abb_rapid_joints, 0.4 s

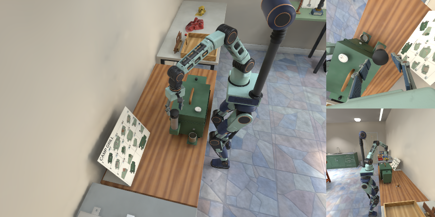R joints -48 33 2 78 -4 68 96, 409 421 338, 4 -2 -100, 70 71 1, 75. Torso joints 397. Base. Camera 216 1275 1304, 20 -65 -74, -97 -25 -5
MoveAbsJ [-47.7,33.4,2.3,78.0,-4.0,68.3,95.9], vmax, fine, tool0;
g_MoveTo 74.7;
Set_torso [396.9];
Set_base [0.0,0.0,0.0];

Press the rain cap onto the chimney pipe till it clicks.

MoveAbsJ [-49.9,28.4,2.7,77.4,-3.9,74.1,98.1], vmax, fine, tool0;
Set_base [0.0,0.1,0.0];
